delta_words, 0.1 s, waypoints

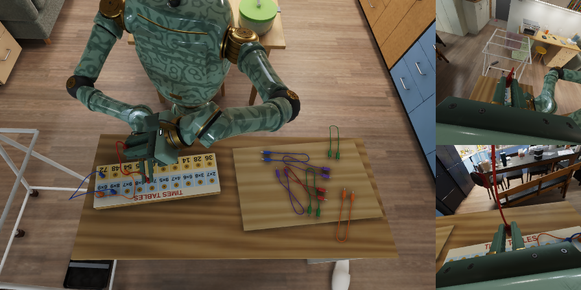R -202 813 286, 13 45 -88, -99 -1 -15, 13. L -179 526 260, -87 50 -2, -1 1 100, 12. Base. Camera 1849, 4 89 46, 100 -4 0

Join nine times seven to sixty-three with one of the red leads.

R left 10 away 40 tipaway 0 close 12 L left 30 down 30 tipaway 0 close 12 B500500500
